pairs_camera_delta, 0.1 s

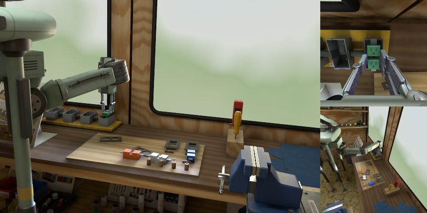R -284 15 1648, -4 97 24, 97 10 -22, 32. Base. Camera 529, 4 -97 -24

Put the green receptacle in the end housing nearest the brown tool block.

position x=+0 y=+2 z=+0 grip=-10 | base forward=+0 left=+0 turn_left=+0.0
